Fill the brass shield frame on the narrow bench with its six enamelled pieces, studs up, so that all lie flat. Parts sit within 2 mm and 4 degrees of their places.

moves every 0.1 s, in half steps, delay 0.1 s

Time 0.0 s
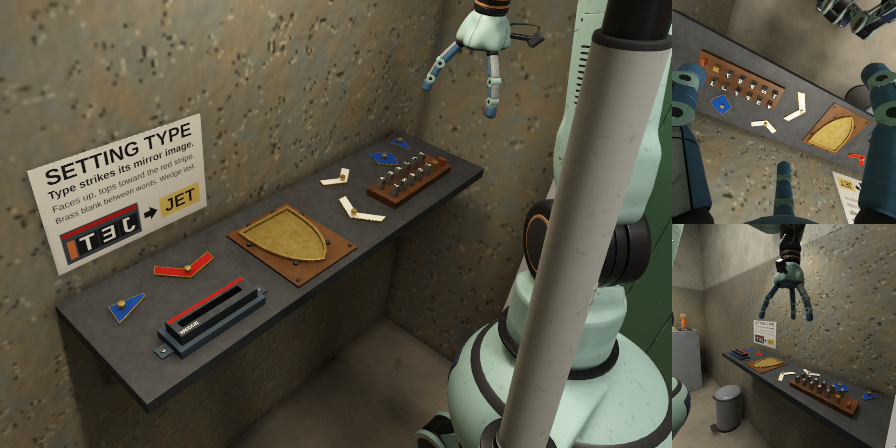C537 R574598492500600501430500428142t500418647i571541647m429541647e581513408

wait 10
B501498502
B505491506
B510483512
B514476517
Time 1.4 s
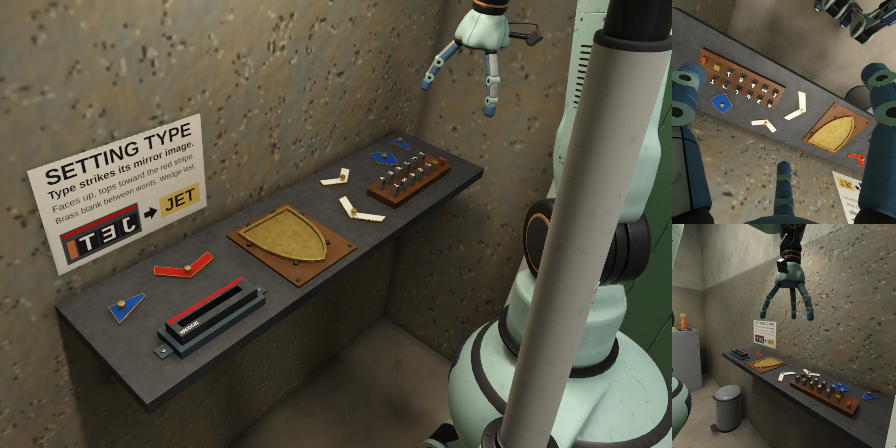C537 R573598493500600501431501427142t500418647i571541647m429541647e581513410

B517471520
B517470521
B516473520
B514477517
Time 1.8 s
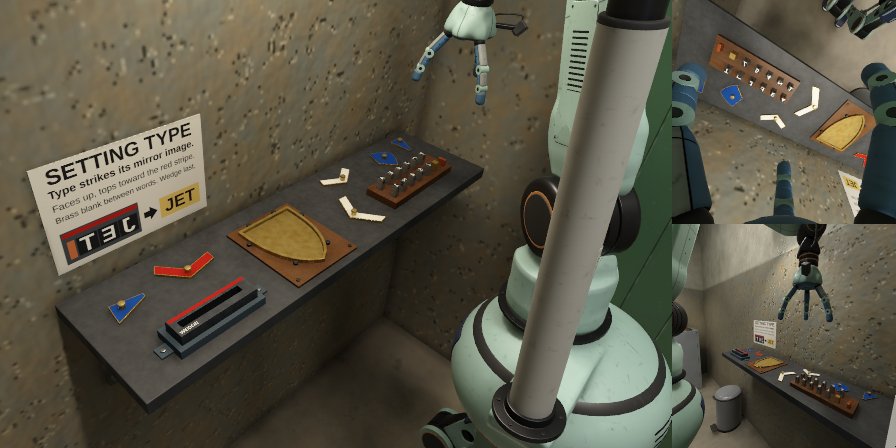C537 R570598509500600500436500423142t500418647i571541647m429541647e583513425

B510484512
B505492506
hold
hold
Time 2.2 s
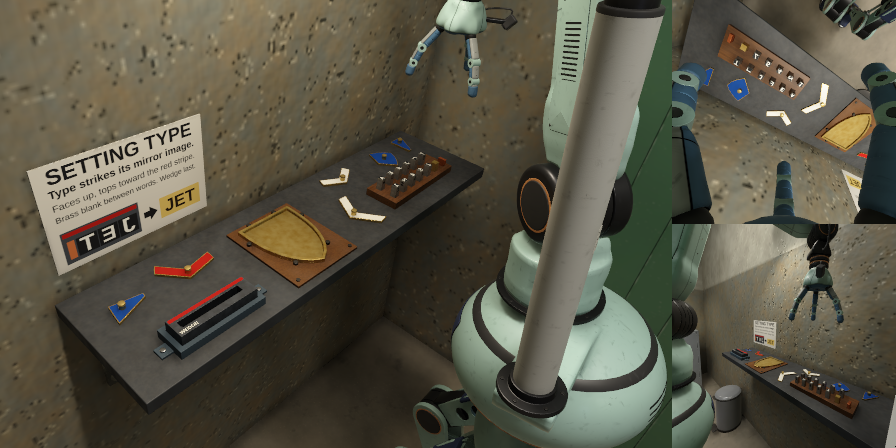C537 R568598514500600500438500421142t500418647i571541647m429541647e584513431

hold
hold
hold
hold
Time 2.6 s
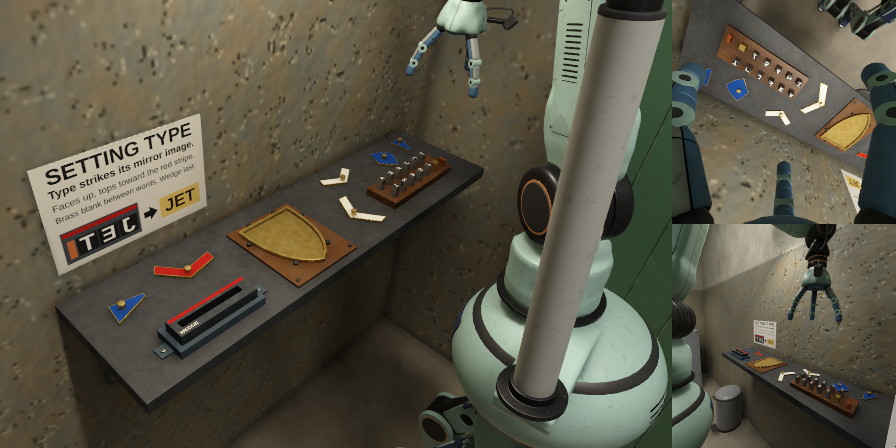C537 R568598513500600501438500421142t500418647i571541647m429541647e584513430

hold
R496520507t500508500i493496500m507496500
R491540516t500512500i490494500m510494500
R487554522t500511500i490494500m510494500
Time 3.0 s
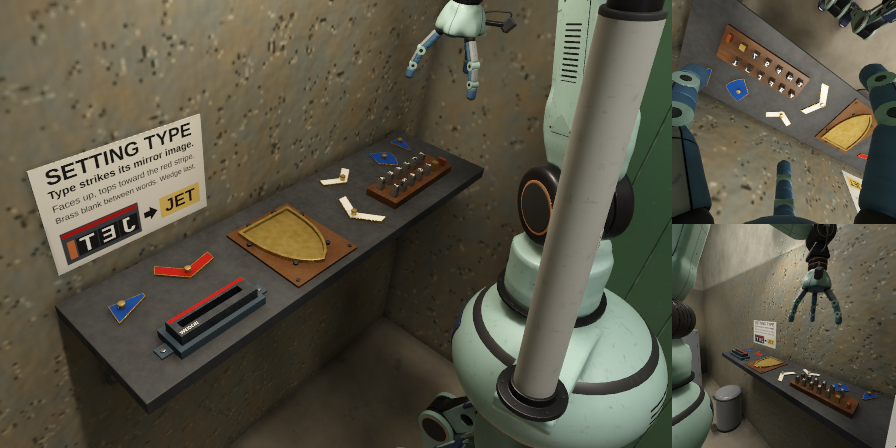C537 R567602514500600500438500421133t500425647i565537647m435537647e583514433

R486560524t500509499i491495499m509495499
R486562524500502500500t500506500i491495500m509495500
R488564525t500505500i490495500m510495500
R487564527t500505500i490494500m510494500
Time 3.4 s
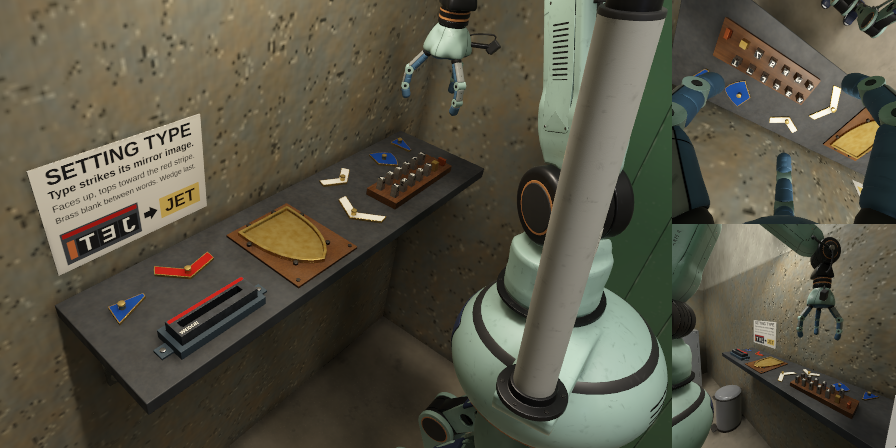C537 R564614519500600500437500422112t500434647i555532647m445532647e581516440

R484562528t500507500i490494500m510494500
R484562528502502501500t500508500i490494500m510494500
R484562528t500508500i490494499m510494499
R484562528500502500500t500508500i490494495m510494495
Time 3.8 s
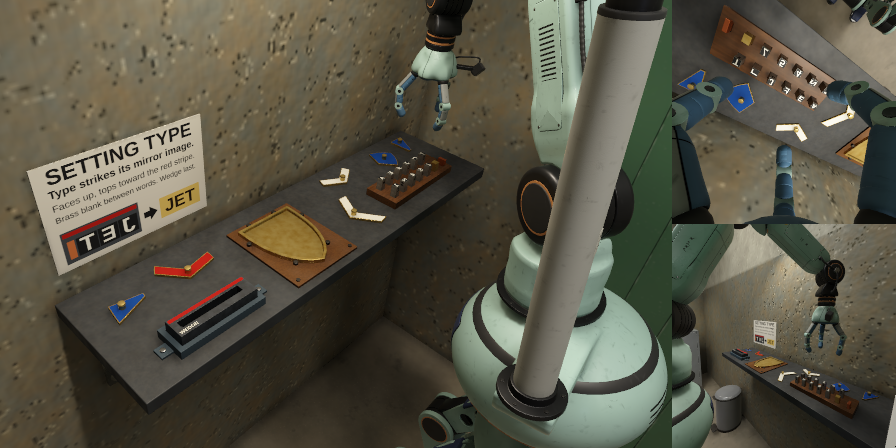C537 R561629526500600500437500423086t500444647i542524647m458524647e577523453

R485560530500502500500t500508500i490494491m510494491
R484560532t500509500i488493487m512493487
R481558533502502501500t500511496i490494490m510494490
R480556535t500512492i490495494m510495494
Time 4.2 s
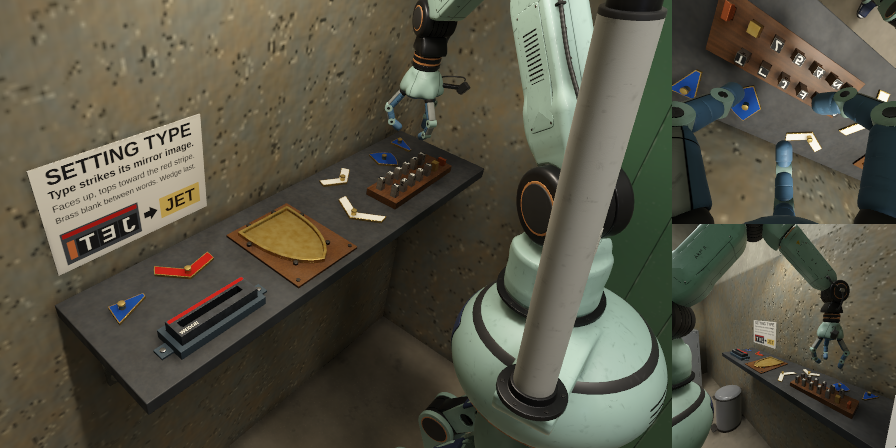C537 R558641532500600500436500423060t500453647i529517636m471517636e575528461

R478552538501502498500t500512489i491495498m509495498
R475538548501504498500t500512489i495497499m505497499
R472530553t500510493i496497500m504497500
R474534549502502501500t500508497i497498500m503498500
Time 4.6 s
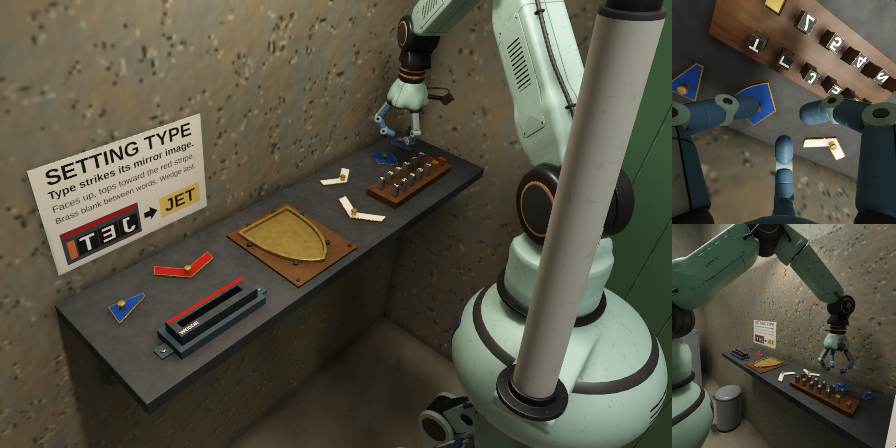C537 R552651543501600500434500425035t500470633i520512632m480512632e570540474

R478546538t500506499
R488544521t500505500
R496534507t500504500
R499518502t500503499i499499499m501499499
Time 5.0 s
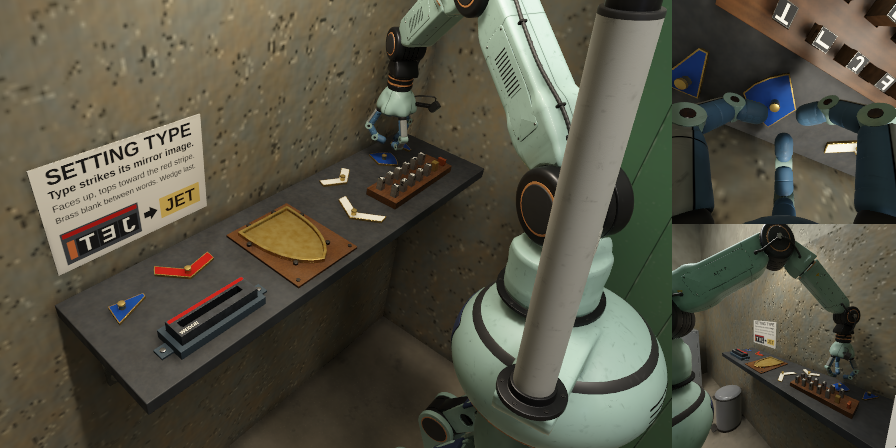C537 R549660548500600500434500425027t500477633i518510632m482510632e568548480

Rt500505498i495497497m505497497
Rt500501499i498499499m502499499
Rt500503499i495497498m505497498
R499502502t500500501i502502502m498502502
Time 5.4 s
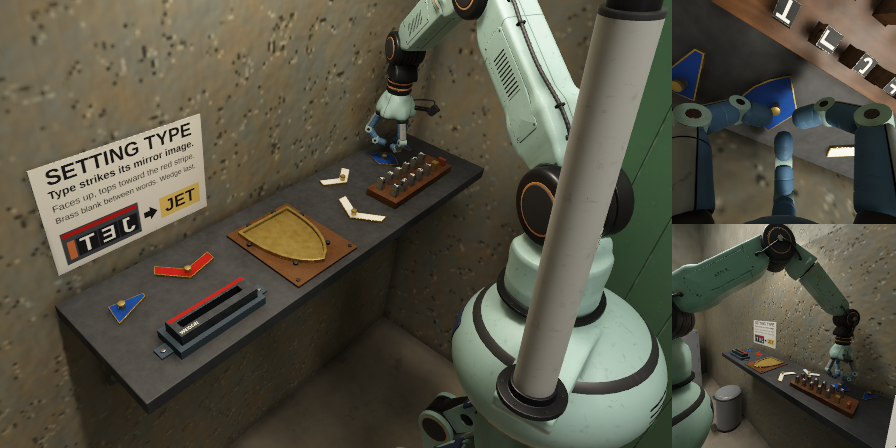C537 R549661548500600500434500425020t500480631i515508631m485508631e568548480

R496508507500502500500
R490516513
R490528513i502501501
R493534512500502500500
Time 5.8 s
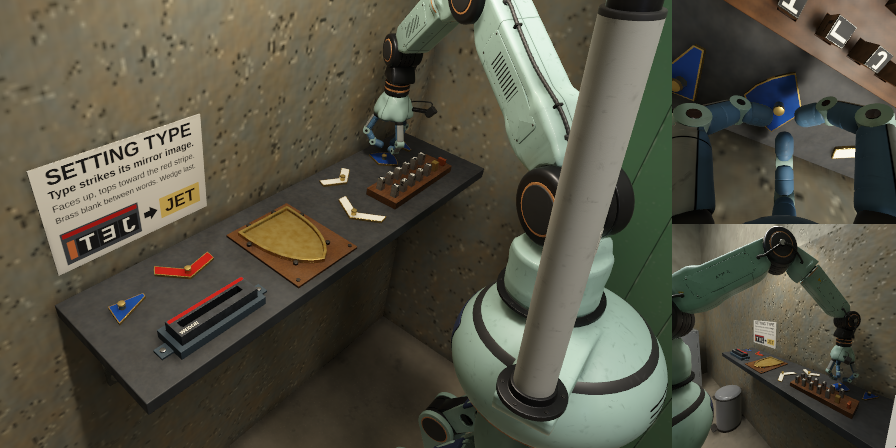C537 R547664551500600500433500426023t500480632i517510632m483510632e567552482

R497534505
R497528501
R498522499
R500514500
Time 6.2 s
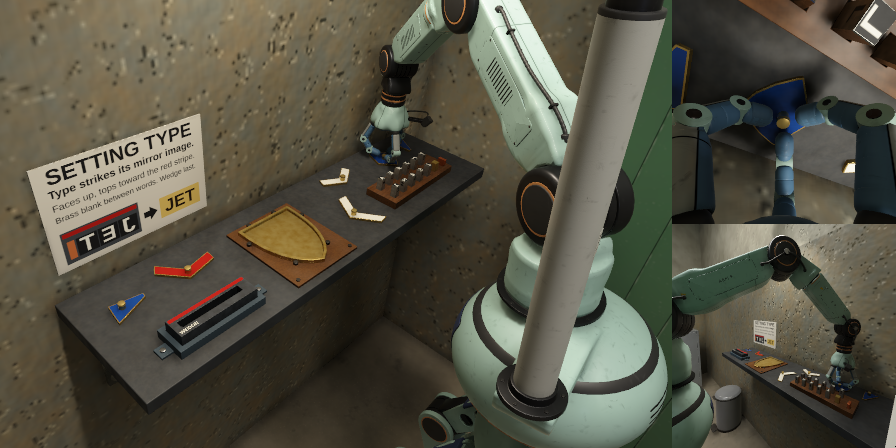C537 R547670551500600500432500426023t500480632i517510633m483510633e566556485

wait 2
R500500500
hold
Rt500505500i496497500m504497500
hold
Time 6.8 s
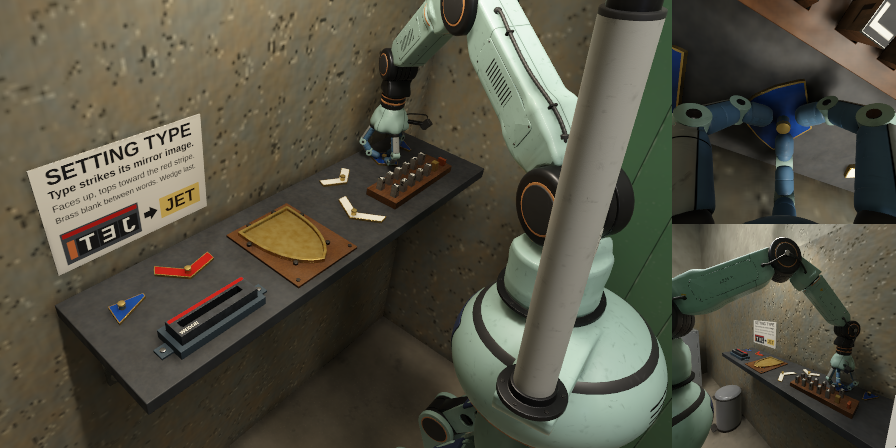C537 R547671551500600500432500426023t500480632i517510633m483510633e566556485

Rt500505500i496497500m504497500
Rt500504500i495498500m504497500
Rt500504500i495498500m504498500
Rt500504500i495498500m505498500
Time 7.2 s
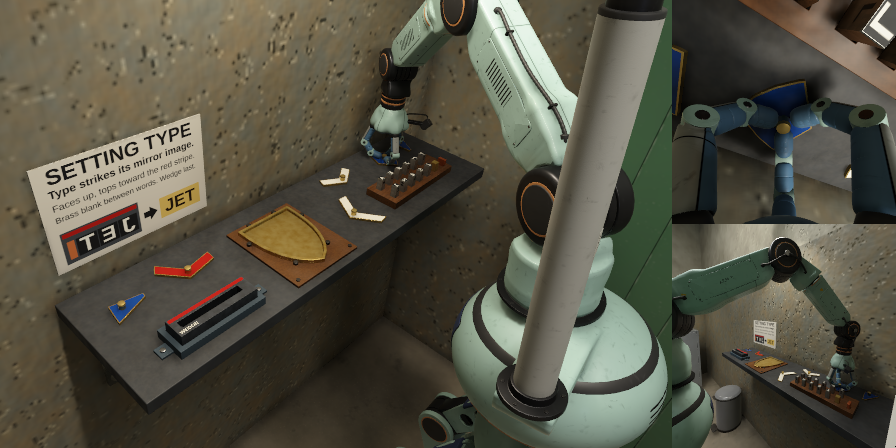C537 R547671551500600500432500426013t500486632i513507633m487507633e566556485

Rt500499500i499499499m501500499
Rt500506495i490494492m510494492
Rt500513489i482489482m519489482
Rt500518485i477487476m524486476
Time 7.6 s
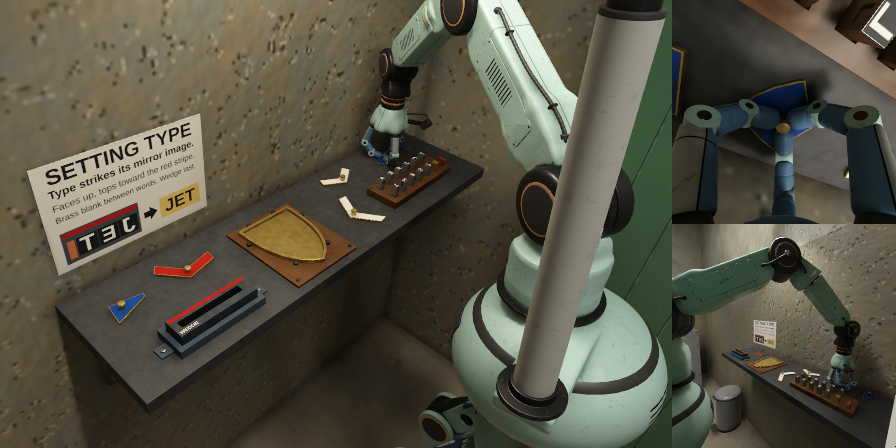C537 R547671551500600500432500426007t500488631i510505632m490506632e566556485

Rt500514490i481490483m519489483
Rt500512492i484491487m517491486
hold
Ri484490486m518491485
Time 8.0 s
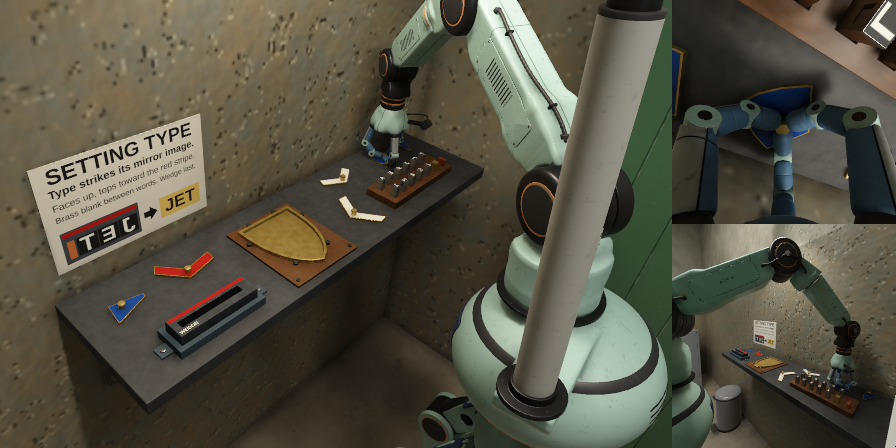C537 R547671551500600500432500426007t500488631i509506632m489505632e566556485

hold
R500494500t500513491i483489485m519490484
R500476500t500513490i483489484m520490483
R499454497t500514490
R490432481500506500500i482488483m520490482
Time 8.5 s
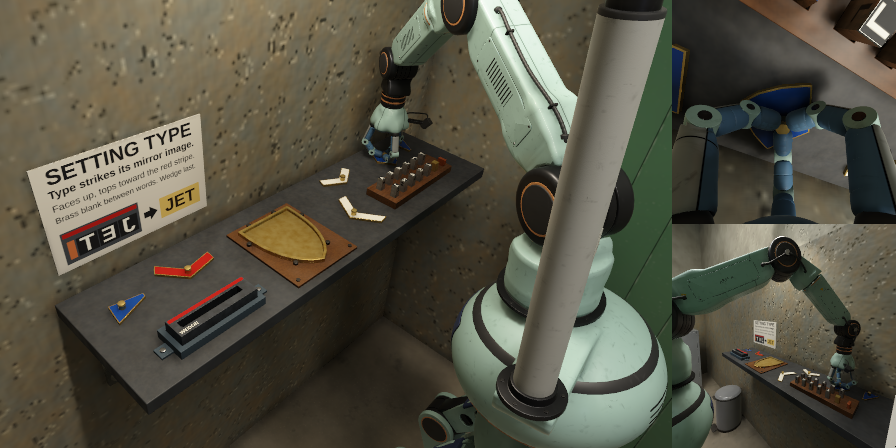C537 R547668551500600500432500426007t500488631i509506632m489505632e566553483

R478424457500512500500t500515488i481488481m522489480
R464444423500526500500t500517487i479487478m524488477
R452478396500540500500
R446494383498550499500
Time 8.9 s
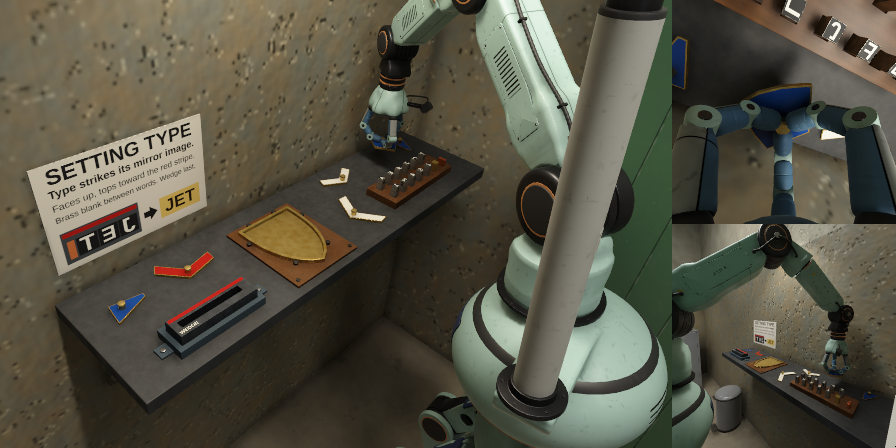C537 R542656542500600501425500434007t500488631i509506632m489505632e565544475

R444498382498558499500
R445498384500562500500
R444498382499566502500
R444498382497568501500
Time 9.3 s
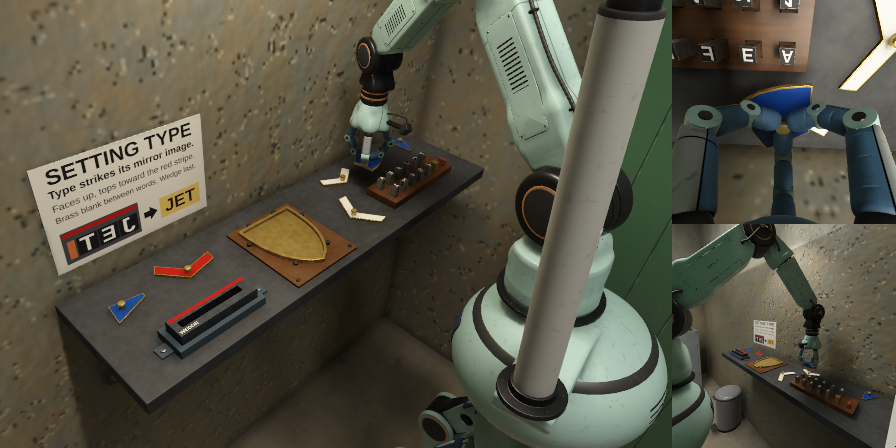C537 R530656517500600501405501470007t500488631i509506632m489505632e560534461

R445500384498570499500
R443500383498570499500
R443498383499566502500i480486478
R441498382499562502500
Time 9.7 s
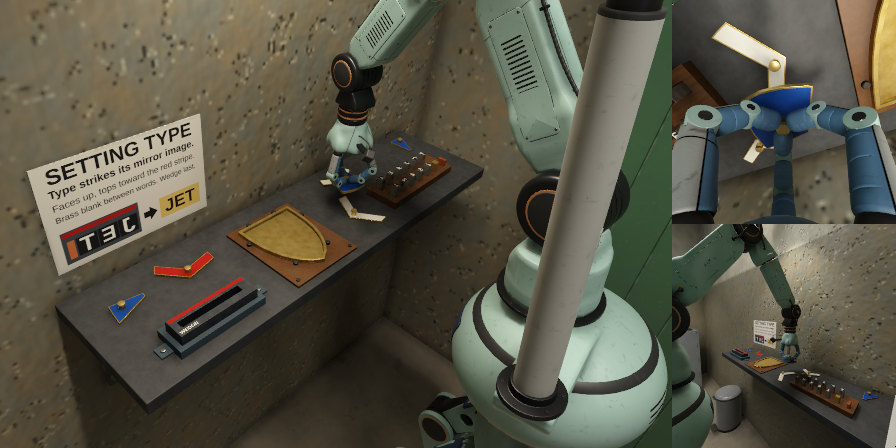C537 R518656492501600500402500520007t500488631i509506632m489505632e556528449

R442500385500558500500
R447506393498548499500
R451514405497538501500
R464530431499524502500
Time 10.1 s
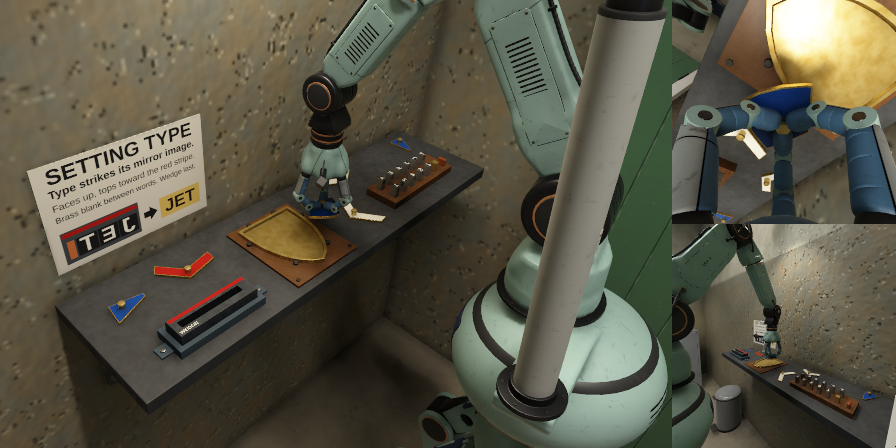C537 R505656467501600501419500559007t500488631i509506632m489505632e551526438

R478542457499514502500
R488542481
R496530495
R500516500
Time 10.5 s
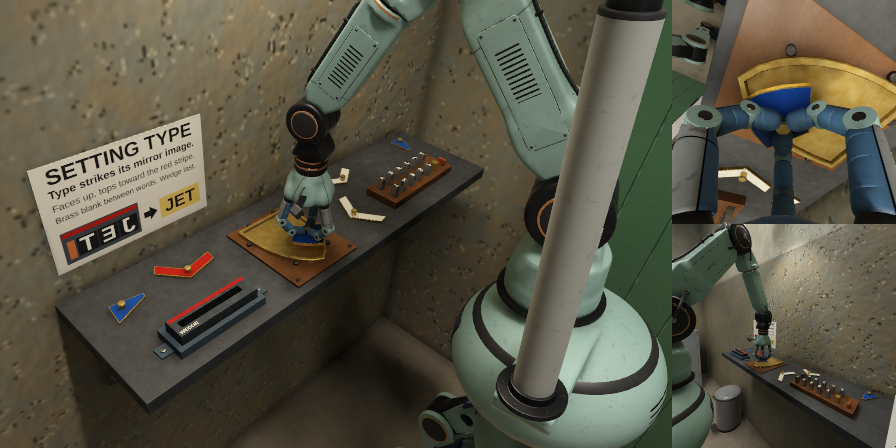C537 R500665457500600500427500568007t500488631i509506632m489505632e544530437

hold
hold
hold
R498504496
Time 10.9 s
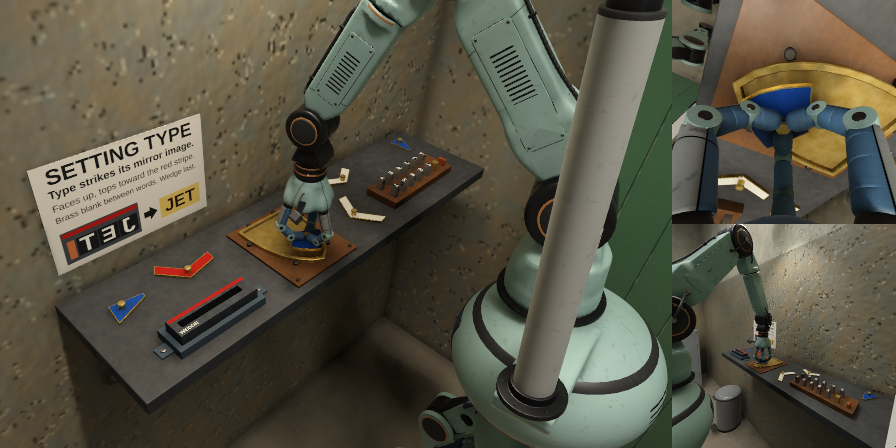C537 R500666457500600500427500568007t500488631i509506632m489505632e543531437

R496510491502500501500
R497510494
R499504497502500501500i480485479
R500504500
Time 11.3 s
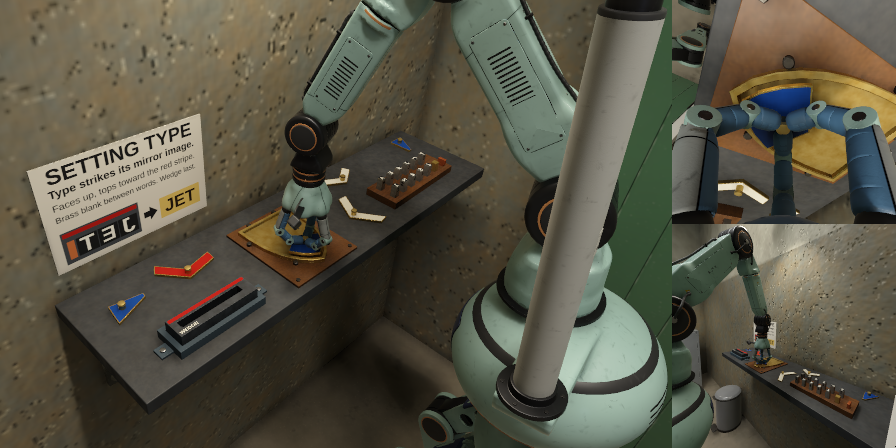C537 R499668456499600501427499568007t500488631i509506632m489505632e542532437

R500506500
R501506498
R504506498
R505504496
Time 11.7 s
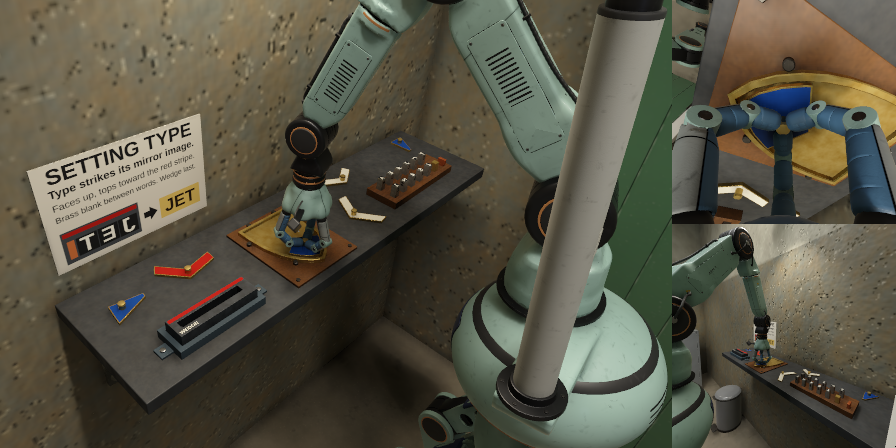C537 R500669455499600501427499568007t500488631i509506632m489505632e541532437

hold
R501500498
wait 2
Rt500513491i484488485m519491484
Rt500505497i494495495m507497495
Rt500499500i501500500m499500500
Rt500497500i503501500m497501500
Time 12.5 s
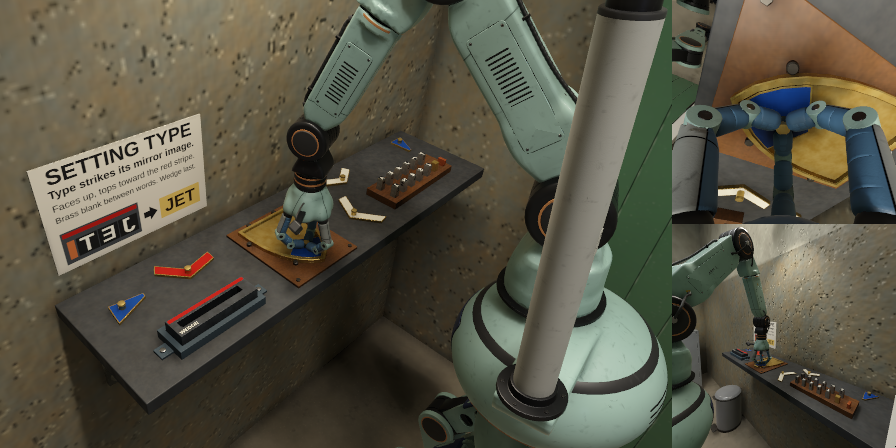C537 R500670455499600501427499568007t500488631i509506632m489505632e541532437

Rt500495500i504502500m496502500
Rt500492501i508504500m494504500
Rt500494500
Rt500497501i504502501m497503501
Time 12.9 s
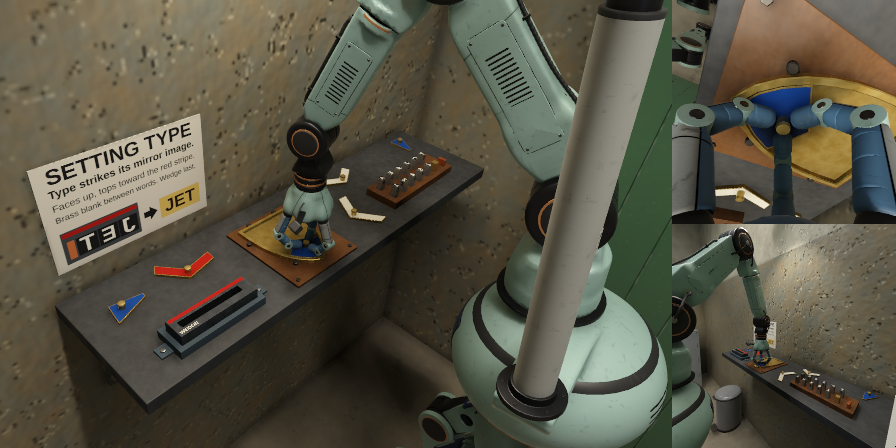C537 R500669455499600501427499568019t500481632i515509632m484508632e541532437

R500498500
R502480501m500501500
R503458506
R509438536500504500500
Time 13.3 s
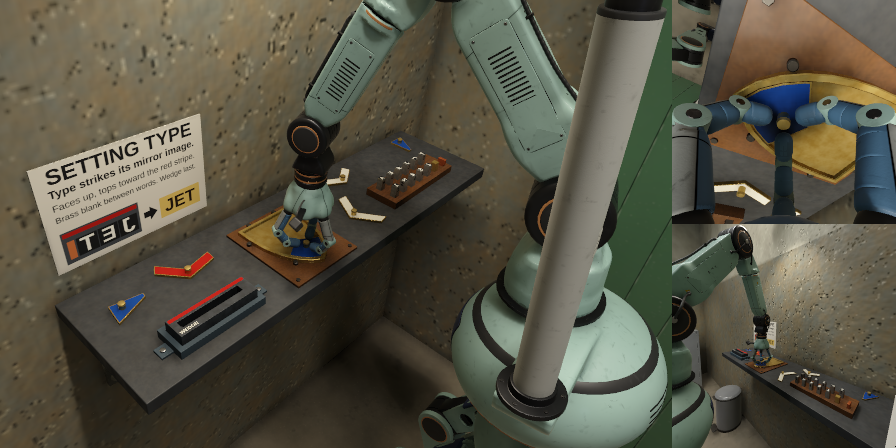C537 R500665455499600501427499568024t500480633i517510633m482510633e544530436

R518434568500508500500
R527458597500512500500
R532486616500514500500
R535500622500518500500
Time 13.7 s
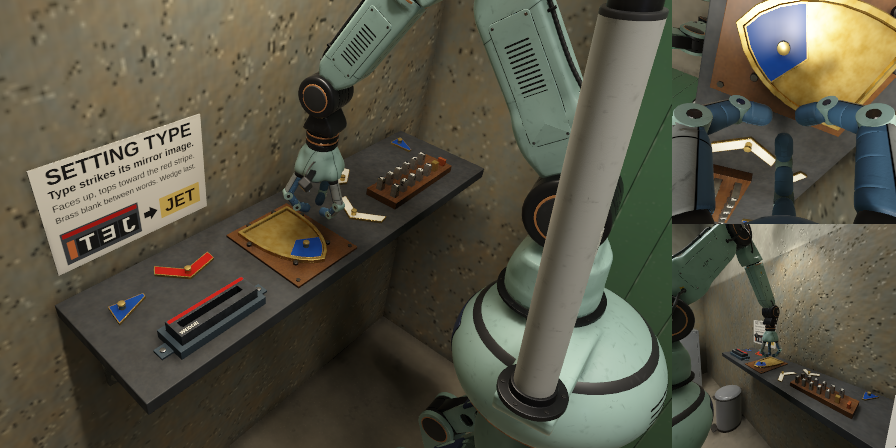C537 R506656475499600501433499574024t500480633i517510633m482510632e552527441

R534500624500520500500
R534500624500522500500
R534502624503520499500
R533506619503518499500
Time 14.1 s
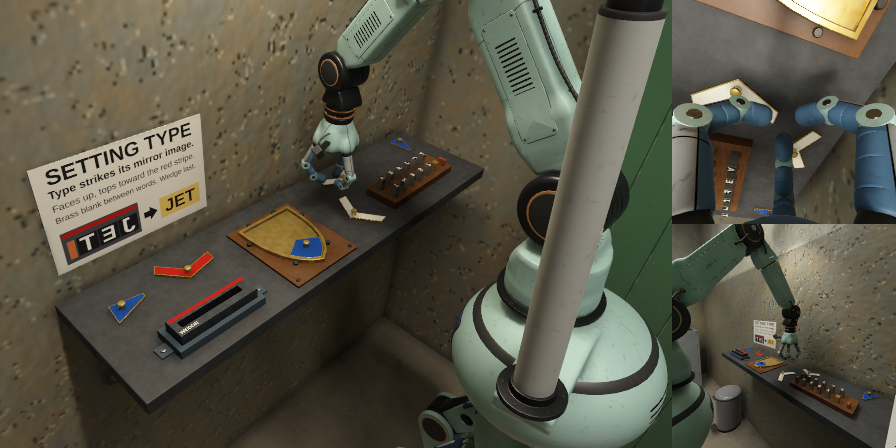C537 R513656498498600500444499583024t500480633i517510633m482510632e554531451

R530512612502516501500
R524528590500512500500
R518542561501506498500
R509544533503502499500
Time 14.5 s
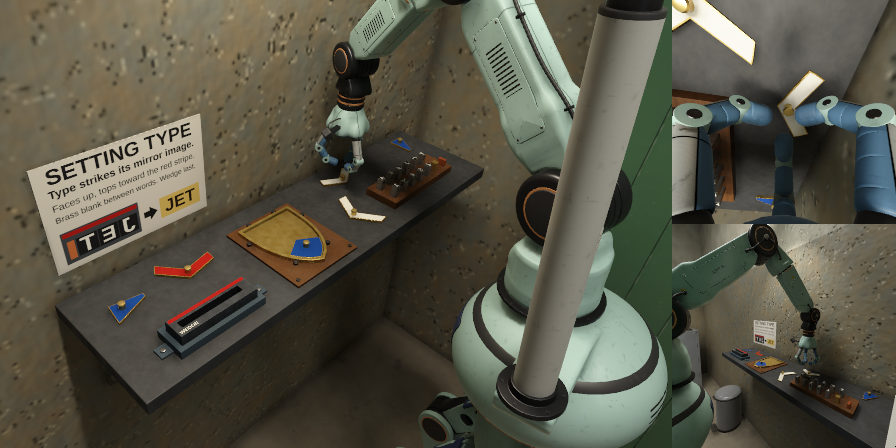C537 R519660520499600500452499588024t500480633i517510633m482510632e555539464

R502536513
R499518502
R500506500
hold
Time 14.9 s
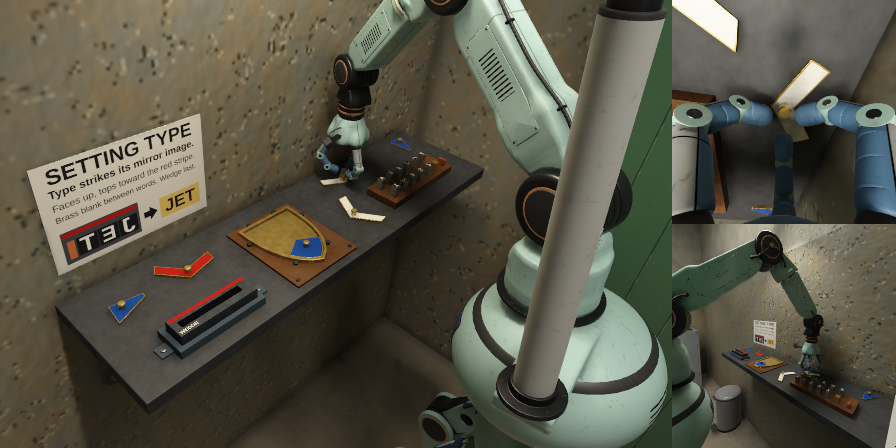C537 R520666523499600501453498588024t500480633i517510633m482510632e553544468

hold
R498508499
R498518499
R498522499
R498520499
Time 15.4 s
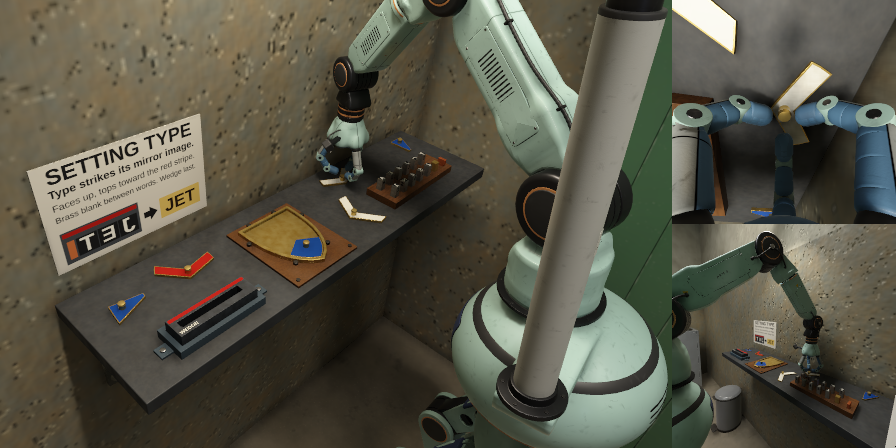C537 R519668523499600501453498588024t500480633i517510633m482510632e552546469

R500514500
R500510500
hold
hold
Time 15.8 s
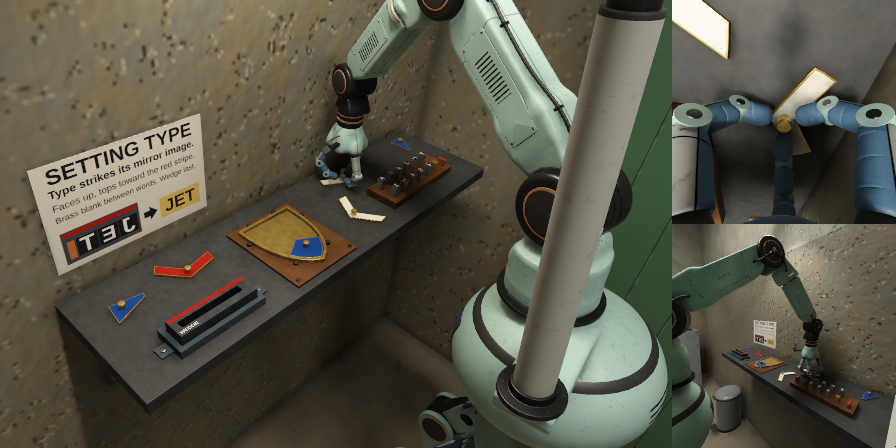C537 R519671523499600501453498588024t500480633i517510633m482510632e552547470

hold
Rt500505500i496497500m504498500
hold
Rt500505500i495497500m504498500
Rt500504500i495497500m504498500
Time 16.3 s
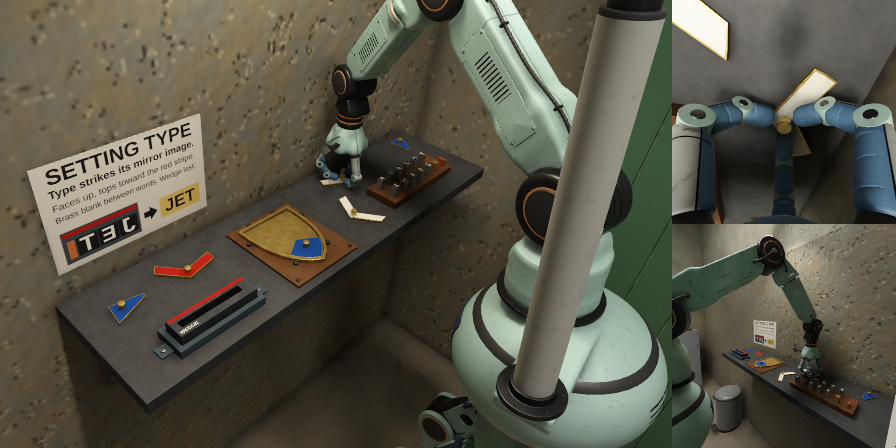C537 R519671523499600501453498588018t500483633i515508633m485509632e552547470

Rt500504500i495497500m504498500
Rt500504500i495497500m504497500
Rt500500499i499499499m501499499
Rt500506495i490494492m510494493
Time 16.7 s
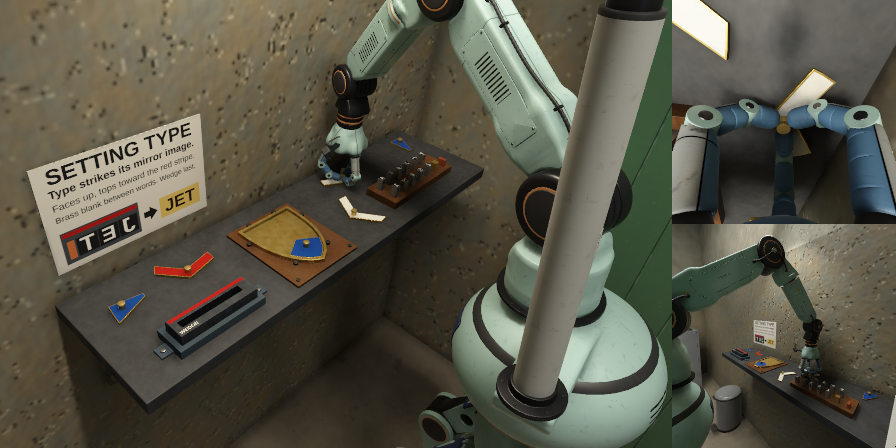C537 R519671523499600501453498588010t500487633i510506634m488507633e552547470

Rt500513489i482490482m518490483
Rt500518485i476487475m523487477
Rt500517487i477488478m522488479
hold
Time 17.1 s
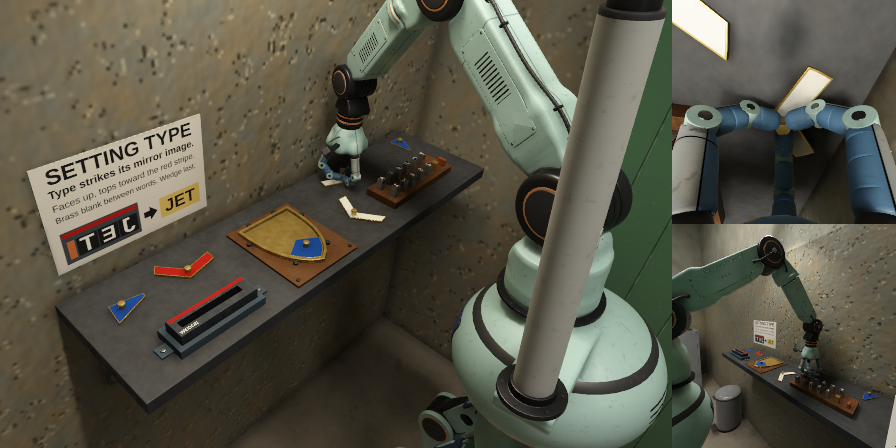C537 R519671523499600501453498588007t500488631i510505632m490507631e552547470

Ri477488478
Rm521487479
hold
R500486500
R500466500
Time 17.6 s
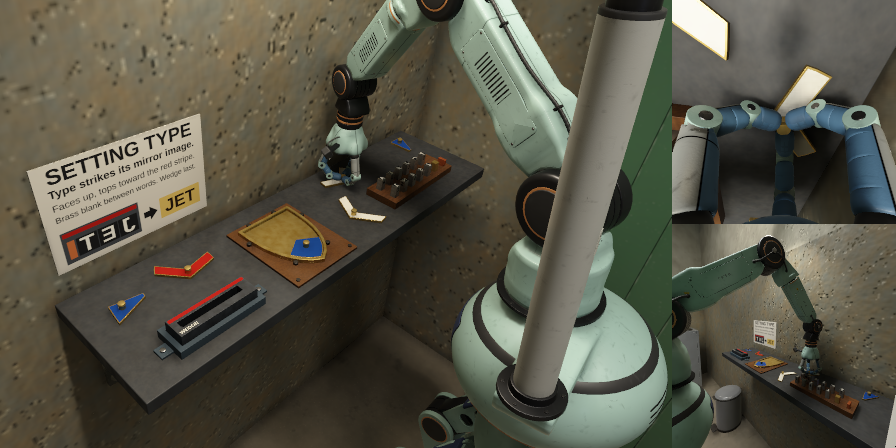C537 R519671523499600501453498588007t500489631i510505632m490507631e552546470

R494442483500486500500
R484426456500462500500
R476434438501438498500
R472464433501422498500
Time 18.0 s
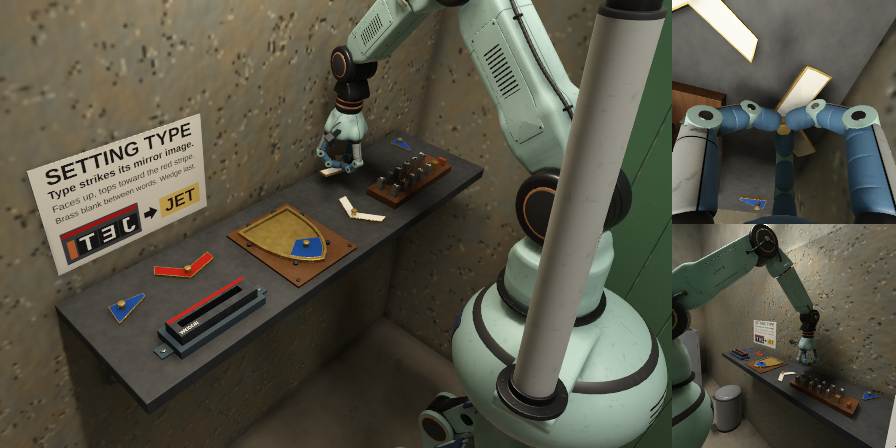C537 R517658517498600501437498577007t500489631i510505632m490507631e554539464

R473488436498414499500
R475498439498412499500
R478500443498412499500
R478500446501410498500
